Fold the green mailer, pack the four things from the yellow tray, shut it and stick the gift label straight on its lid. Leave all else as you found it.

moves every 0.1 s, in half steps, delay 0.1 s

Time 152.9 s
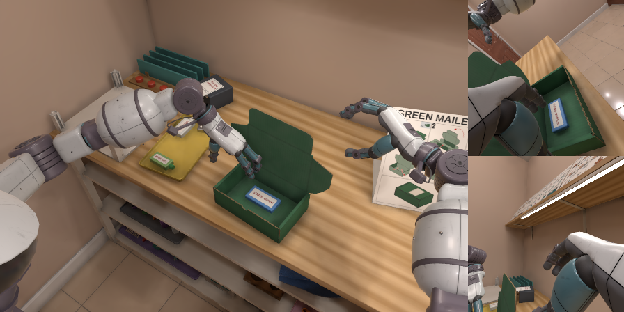C547 R568662422431556545497435576074t521511653i530605655m506605655e568671276 L489712444506599509410501543113t521508653i530376655m505375654e359683426

L408494567493474505500
L410494568493474505500
L412492569493472505500
L424494566494470504500
L436498565496468503500
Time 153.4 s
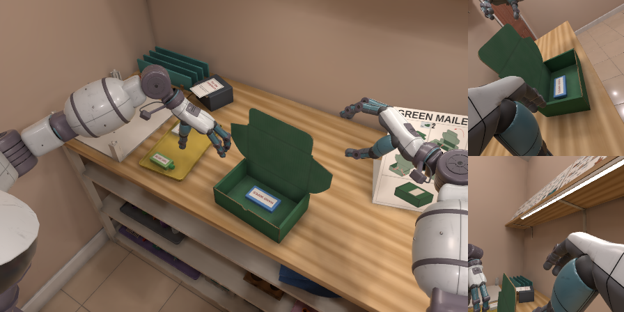C547 R568662422431556545497435576074t521511653i530605655m506605655e568671276 L465710463500600502402500517113t521508653i530376655m505375654e341678424

L456502565499466502500e464482496
L468502567500462500500t500501500i500499500
L478506565502460501500
L482506565502460501500
L484506566502460501500
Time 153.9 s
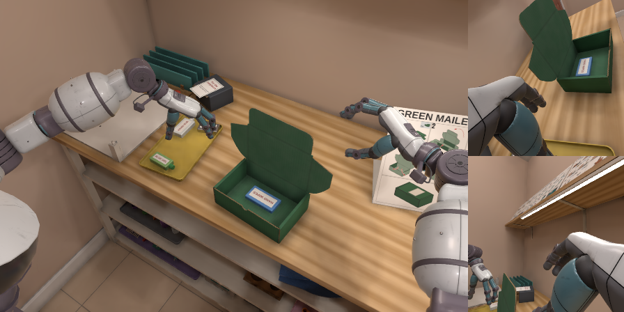C547 R568662422431556545497435576074t521511653i530605655m506605655e569671276 L458711478498600502401499487114t521509653i530374655m505375654e335676424

L484506566503460499500
L485506564504460500500
L484506566504460500500
L484506566504460502500
L484506566502460501500m501499500
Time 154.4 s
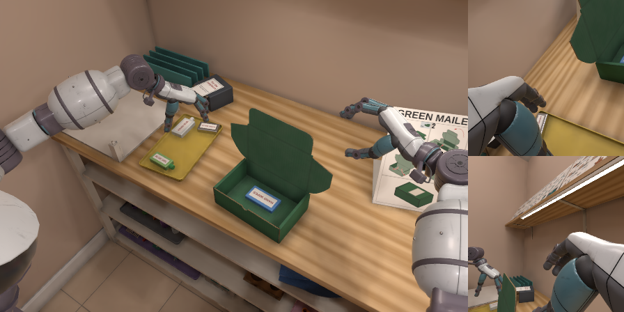C547 R568662422431556545497435576074t521511653i530605655m506605655e569671276 L453713496497600502413499450114t521509653i530375655m505375654e336675424

L485506564504460502500
L485508564504460500500
L485508564504460500500
L484506566504460502500t500501500i500499500e523496509
L485506564504460502500
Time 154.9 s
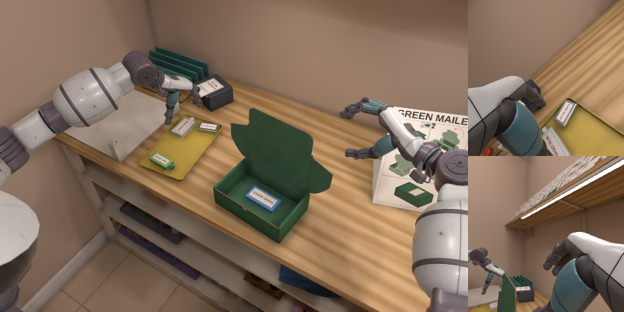C547 R568662422431556545497435576074t521511653i530605655m506605655e569671276 L449714513496600502436499423116t521510653i530373655m506374654e341676426

L487506560504462502500
L493506539502476501500
hold
hold
hold
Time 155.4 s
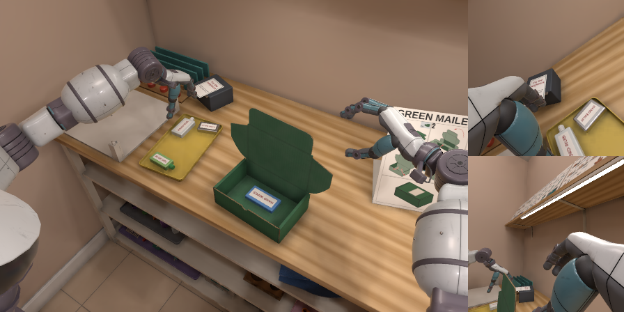C547 R568662422430556545497435576074t521511653i530605655m506605655e569671276 L447715520496600502448500415116t521510653i530373655m506374654e345675427

L500500500502500501500
L498506499t500499500m500501500
L495534493499500497500t500498501
L490566484498502495500t500494502i500502501m500503501
L487584481496504494500t500499500m500501500
